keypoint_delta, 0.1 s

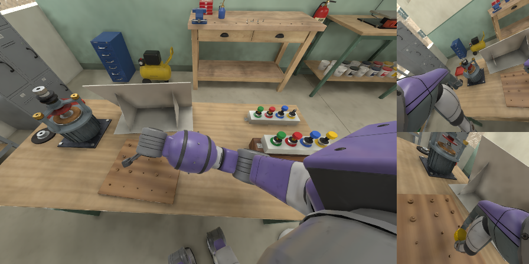R -192 493 271, 0 100 0, -53 -1 85, 14, tips 15 26 124, 15 65 125, 7 45 63, -10 43 56. L -455 137 8, 0 100 0, 41 0 -91, 96, tips 15 12 123, 21 -106 124, 4 -106 125, -12 -107 122. Base. Head -24 53. Camera 567, 0 80 60, 100 0 0

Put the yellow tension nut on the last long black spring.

R541491520492500511507500489t501513496i502486496r500500500 L500500500 B500500500 E499500
